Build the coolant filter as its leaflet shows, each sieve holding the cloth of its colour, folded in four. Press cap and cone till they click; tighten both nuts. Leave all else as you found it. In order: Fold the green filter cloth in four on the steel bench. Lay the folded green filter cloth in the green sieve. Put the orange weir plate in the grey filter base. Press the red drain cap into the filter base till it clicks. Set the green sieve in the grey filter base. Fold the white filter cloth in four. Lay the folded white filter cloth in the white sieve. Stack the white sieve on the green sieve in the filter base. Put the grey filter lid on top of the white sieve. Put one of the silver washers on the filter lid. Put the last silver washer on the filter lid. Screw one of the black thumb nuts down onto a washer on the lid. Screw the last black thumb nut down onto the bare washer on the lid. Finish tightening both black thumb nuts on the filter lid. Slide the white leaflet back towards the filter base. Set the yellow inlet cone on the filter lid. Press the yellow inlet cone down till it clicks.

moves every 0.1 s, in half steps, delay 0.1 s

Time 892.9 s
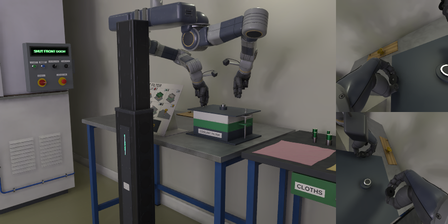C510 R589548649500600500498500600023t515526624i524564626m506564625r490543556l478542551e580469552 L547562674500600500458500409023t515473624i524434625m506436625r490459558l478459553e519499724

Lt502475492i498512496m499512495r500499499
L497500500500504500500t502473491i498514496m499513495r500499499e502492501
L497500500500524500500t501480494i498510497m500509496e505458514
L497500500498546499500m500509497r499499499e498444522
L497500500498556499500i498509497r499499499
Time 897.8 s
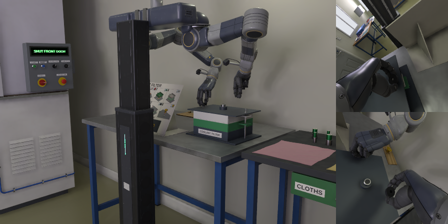C510 R589548648500600500498500600023t515526624i524564626m506564625r490543556l478542551e580469551 L547562674499600499563501578022t513472624i525434625m506435625r490457556l478458551e517468730

L496500502500556500500
L496500502500558500500
L496500502500558500500
L496500502500558500500
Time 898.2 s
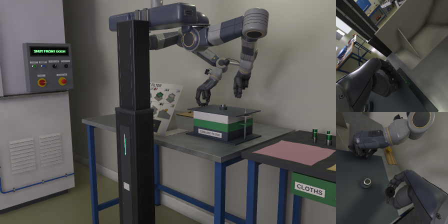C510 R589548648500600500498500600023t515526624i524564626m506564625r490543556l478542551e580469551 L547562674500600500589501545022t514472624i525434625m506435625r490457556l478458551e523470722

L496500502500558500500t505473490
L496500502501556498500
L496500502501552498500
L496500502500534500500
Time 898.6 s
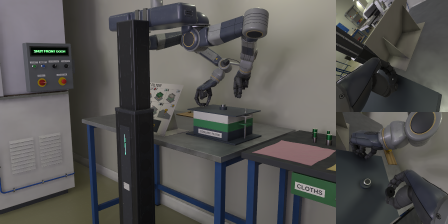C510 R589548648500600500498500600023t515526624i524564626m506564625r490543556l478542551e580469552 L547562674500600499600500502022t514472624i525435625m506436625r490457556l478458551e527471714

hold
hold
Lt503479493i497510497m500510496
Lt501493498i499503499m500504499
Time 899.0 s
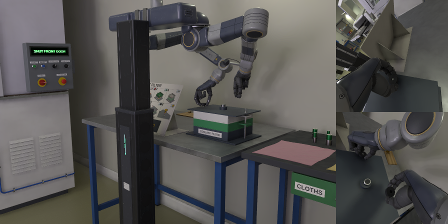C510 R589548649500600500498500600023t515526624i524564626m506564625r490543556l478542551e580469552 L547562674499600500599501487023t515473624i524434625m506436625r490457556l478458551e528471711

Lt500501500i500499500m500499500
L498500503t500502500i501498500m500498500
Lt500502500i501497500m500497500
Lt501503500i500496500m500496500
Lt501509500i500491500m500489500r500502504l500501501
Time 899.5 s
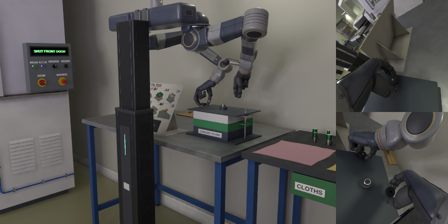C510 R589548649500600500498500600023t515526624i524564626m506564625r490543556l478542551e580469552 L547562675499600500599501487029t514476624i525432625m506433625r490457556l478458551e528471711

Li499492500m500489499r500501504l501502505
Lt500505500m500493500r500502507l500501504
Lm500499500l500501503
Lr500500504l500500502
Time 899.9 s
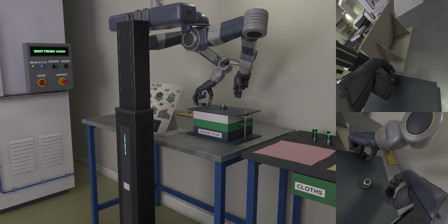C510 R589548649500600500498500600023t515526624i524564626m506564625r490543556l478542551e580469551 L547562675499600500599501488046t515483624i524423625m506422625r490459561l478460555e528471711

Lr500500502
Lr500500502l500500502
Lr500500502
Lr500500502l500500502
L497498500500496500500
L496498499501474498500l501500501
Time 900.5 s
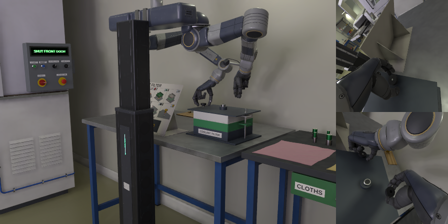C510 R589548649500600500498500600023t515526624i524564626m506564625r490543556l478542551e580469551 L547562674499600500599501488045t515483624i524423625m506423625r490459566l478460558e528471711

L496500499501450498500
L496500502500440500500
L498498503500438500500l500501501
L497498500500438500500e476494540
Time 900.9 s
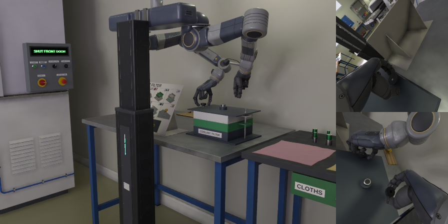C510 R589548649500600500498500600023t515526624i524564626m506564625r490543556l478542551e580469551 L547562675500600500597500525045t515483624i524423625m506423625r490459566l479460559e526471717

L496500499498438499500
L497500500498438499500
L497498500500440500500
L497498500500440500500
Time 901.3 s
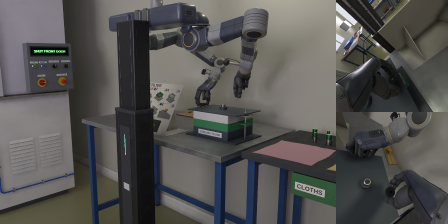C510 R589548649500600500498500600023t515526624i524564626m506564625r490543556l478542551e580469551 L547562675500600500571500571045t515483624i524423625m506423625r490459566l478461560e518470729

L496500499498438499500
L497500500498438499500
L497498500500440500500
L496498499500440500500
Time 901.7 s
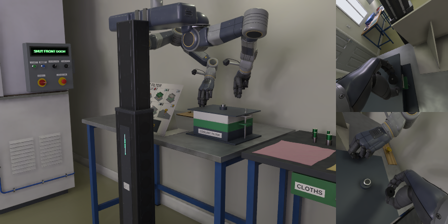C510 R589548649500600500498500600023t515526624i524564626m506564625r490543556l478542551e580469551 L547562675500600500536500593045t515483624i524423625m506423625r490459566l478461560e512468735

L497498500500438500500
L497498500498438499500
L497500500498440499500
L497500500500440500500
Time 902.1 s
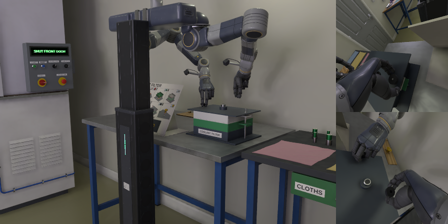C510 R589548649500600500498500600023t515526624i524564626m506564625r490543556l478542551e580469551 L547562674499600500490500599045t515483624i524423625m506423625r490459566l478461560e505463741

L497498500501438498500
L497498500501438498500
L497498500500440500500
L498500499500440500500
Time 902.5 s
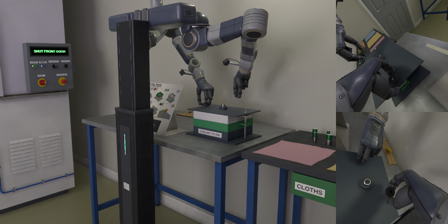C510 R589548649500600500498500600023t515526624i524564626m506564625r490543556l478542551e580469551 L547562675499600500445500584045t515483624i524423625m506423625r490459566l478461560e503454739

L498500499501438498500
L498498499501438498500e528478461
L498498499501438498500e522498479
L496500502501440498500e518518494
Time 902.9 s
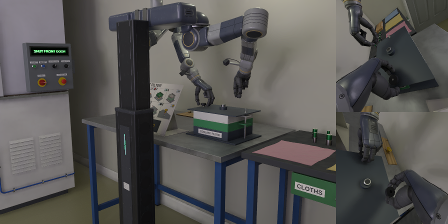C510 R589548648500600500498500600023t515526624i524564626m506564625r490543556l478542551e580469551 L547562674499600499413500549045t515483624i524423625m506423625r490459566l478461560e508447730

L496500502501440498500e515536507
L497500500500438500500e514554518
L497500500502442501500e512566524
L496500502502466501500
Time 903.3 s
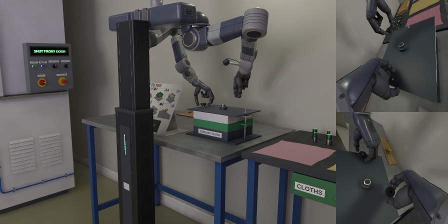C510 R589548649500600500498500600023t515526624i524564626m506564625r490543556l478542551e580469552 L547562674500600499400500505045t515483624i524423625m506423625r490459566l478461560e512454731

hold
L498498499501498498500
hold
hold
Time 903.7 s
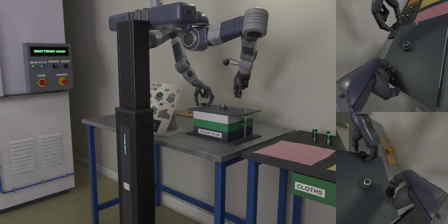C510 R589548649500600500498500600023t515526624i524564626m506564625r490543556l478542551e580469551 L547562674500600500400500495045t515483624i524423625m506423625r490459566l478461560e513460732

L497500500500474500500e504540511
L497500500500446500500
L497500500500436500500
L498500499500436500500e534542466
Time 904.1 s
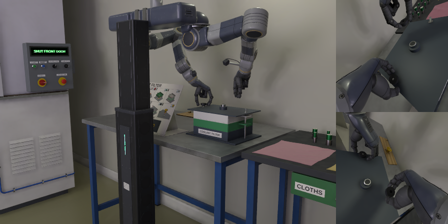C510 R589548649500600500498500600023t515526624i524564626m506564625r490543556l478542551e580469551 L547562675500600499407499463045t515483624i524423625m506423625r490459566l478461560e516470731

L498500499500436500500
L497498500503438500500e530534462
L497500500503438500500
L497500500500436500500e523530464
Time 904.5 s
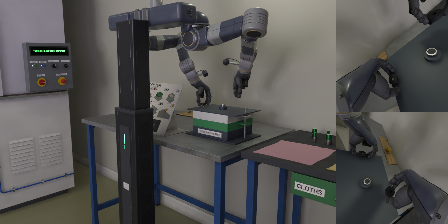C510 R589548648500600500498500600023t515526624i524564626m506564625r490543556l478542551e580469551 L547562674500600500435500424045t515483624i524423625m506423625r490459566l478461560e523478723

L494500501500436500500e521516463
L497498500500442500500
L498498499500464500500
hold
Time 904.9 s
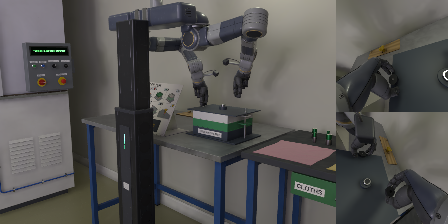C510 R589548649500600500498500600023t515526624i524564626m506564625r490543556l478542551e580469552 L547562674500600499470499405045t515483624i524423625m506423625r490459566l478461560e526482718

hold
hold
hold
L497500500t500495500i500505500m500505500
hold
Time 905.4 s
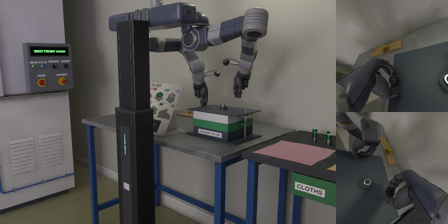C510 R589548649500600500498500600023t515526624i524564626m506564625r490543556l478542551e580469552 L547562674500600500471500404045t515483624i524423625m506423625r490459566l478461560e526482718

Li500505500m500505500
Lt500496500i500505500m500505500
Li500505500m500505500
Lt500497500i500505500m500505500
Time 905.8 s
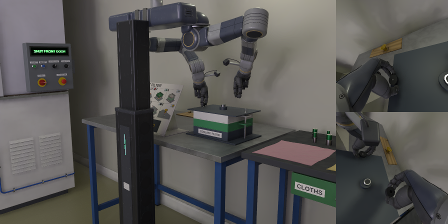C510 R589548649500600500498500600023t515526624i524564626m506564625r490543556l478542551e580469551 L547562674500600500470500404034t515478624i524429625m506429625r490459566l478461560e526482718

Lt500497500i500505500m500505500
Rt501515496 Lt500496500i500505500m500505500
Lt500501500i500501500m501500500
Lt501490498i499504499m500504498r500500499l501499499
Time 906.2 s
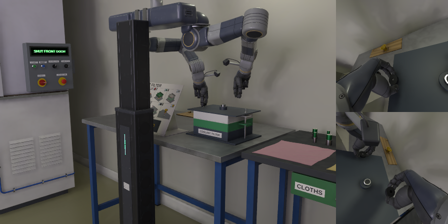C510 R589548649500600500498500600023t515526624i524564626m506564625r490543556l478542551e580469552 L547562675500600500470500404026t515476624i524434626m506435626r490459566l478461560e526482718

Lt502479494i498509497m500509496r500500497l501500497
Lt503472490i498513495m499513494
Lt502474491r500500497l501500497
Lt502473491i498514495m499514494r500500497l501500497
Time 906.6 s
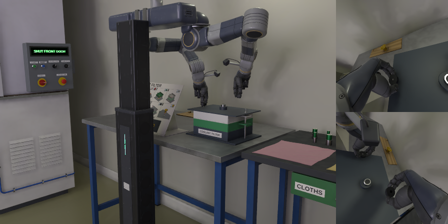C510 R589548649500600500498500600023t514526624i524564626m506564625r490543556l478542551e580469551 L547562674500600500470500404023t516473624i524435625m506435625r490459564l479461557e526483718

Lt502474491i498514496
Rt503515496m500496499 Lm500514495r500500497l500500498
Lr500500497l500500498
L497498500500508500500
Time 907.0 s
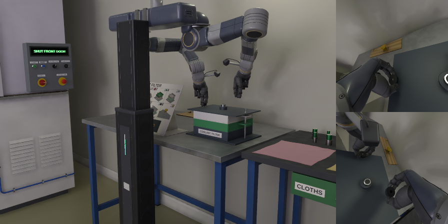C510 R589548649500600500498500600023t514526624i524564626m506564625r490543556l478542551e580469552 L547562674500600500470500404023t516473624i524436625m505436625r490460561l479461555e526483718

L497500500500522500500r500499497l500499498
L497502500500524500500e498482506
L496500499500514500500
hold
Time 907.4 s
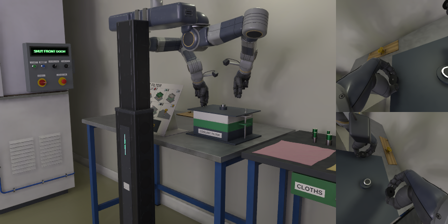C510 R589548649500600500498500600023t515525624i524564626m506564625r490543556l478542551e580469552 L547562674500600500459499409023t516474624i524436625m506436625r490459558l479460552e525480719

Lr499499499l500499499
hold
L497500500500512500500
L497500500500534500500
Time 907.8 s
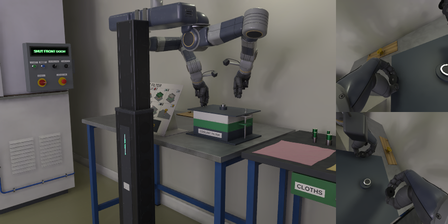C510 R589548649500600500498500600023t515525624i524564626m506564625r490543556l478542551e580469552 L547562674499600500457500410023t516473624i524436625m506436625r490458557l478459551e525480719

L497500500498548499500
L497500500498552499500e484470523
L497500500500554500500
L496500499500554500500
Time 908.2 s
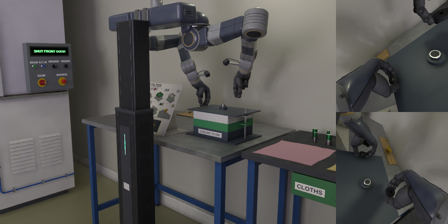C510 R589548649500600500498500600023t515525624i524564626m506564625r490543556l478542551e580469551 L547562675500600500428499431023t516473624i524436625m506436625r490458556l478459551e523475723

L496500499500554500500e475468532
L496500499500554500500
L496500499498552499500e471468531
L494500501498552499500t500474491r500499499l500499500
